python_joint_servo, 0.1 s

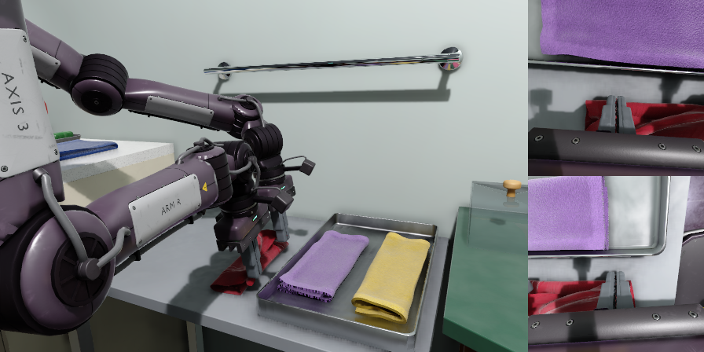R joints 1 5 -30 95 5 -84 93, 452 -68 769, 19 0 -98, -91 -38 -18, 2. L joints 54 -1 -50 32 -60 -42 -156, 597 6 769, 10 -14 -98, -94 -34 -4, 2. Torso joints 769. Base. Camera 49 -569 1104, 64 73 -25, 75 -66 -4
right.servo_j([0.019, 0.089, -0.517, 1.666, 0.079, -1.469, 1.625])
right.gripper.move(0.002)
left.servo_j([0.935, -0.022, -0.873, 0.564, -1.055, -0.736, -2.731])
left.gripper.move(0.002)
torso.move(0.769)
base.move(0.000, 0.000, 0.000)

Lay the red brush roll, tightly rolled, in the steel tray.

right.servo_j([0.019, 0.091, -0.532, 1.668, 0.085, -1.470, 1.634])
right.gripper.move(0.004)
left.servo_j([0.920, -0.001, -0.872, 0.603, -1.069, -0.744, -2.706])
left.gripper.move(0.004)
base.move(0.003, -0.002, -0.004)
